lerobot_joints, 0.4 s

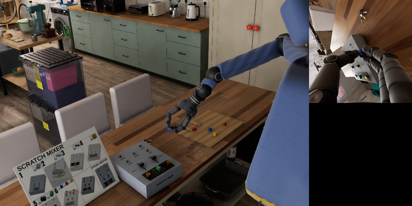R joints 87 56 -104 121 -32 -15 -79, 748 -120 170, 42 54 -73, -57 -46 -68, 8, tips 0 -15 176, 15 15 177, -15 16 178. Torso joints 875. Base. Camera -265 1044 1087, 62 -64 -45, -73 -68 -5
{"j1.pos": 86.7, "j2.pos": 56.3, "j3.pos": -103.9, "j4.pos": 120.8, "j5.pos": -32.2, "j6.pos": -15.5, "j7.pos": -79.5, "grip.pos": 5, "thumb_x.pos": 0.0, "thumb_y.pos": -14.7, "thumb_z.pos": 175.9, "index_x.pos": 15.2, "index_y.pos": 14.7, "index_z.pos": 177.3, "middle_x.pos": -15.2, "middle_y.pos": 16.2, "middle_z.pos": 177.7, "t1.pos": 874.5, "forward.pos": 0.0, "left.pos": 0.0, "turn_left.pos": 0.0}

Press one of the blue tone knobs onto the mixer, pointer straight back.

{"j1.pos": 92.2, "j2.pos": 41.0, "j3.pos": -102.4, "j4.pos": 112.9, "j5.pos": -52.3, "j6.pos": -9.2, "j7.pos": -61.2, "grip.pos": 0, "thumb_x.pos": 0.0, "thumb_y.pos": -4.2, "thumb_z.pos": 172.2, "index_x.pos": 15.2, "index_y.pos": 7.3, "index_z.pos": 174.4, "middle_x.pos": -15.2, "middle_y.pos": 6.4, "middle_z.pos": 173.9, "t1.pos": 872.7, "forward.pos": 0.0, "left.pos": 0.0, "turn_left.pos": 0.0}
